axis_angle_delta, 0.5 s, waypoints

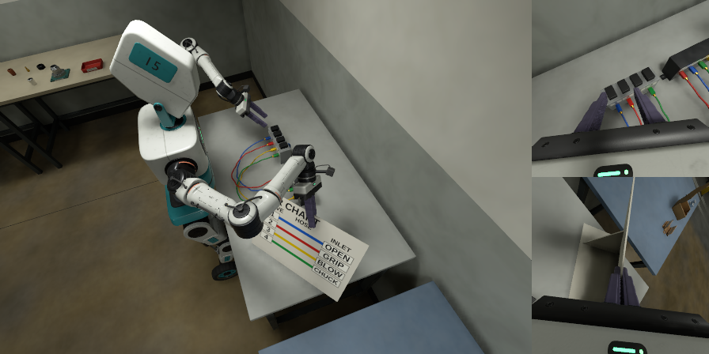R 441 -481 237, -10 -61 -79, -72 -50 48, 3. L 463 151 204, 60 -22 -77, -34 -94 0, 59. Base. Camera 221 -841 1102, 12 58 -81, 94 -32 -9

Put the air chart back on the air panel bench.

right position: 0.0 5.7 -0.1; rotation: -0.02 0.88 0.48 0.3; gripper: 0.0
left position: 0.0 0.0 0.0
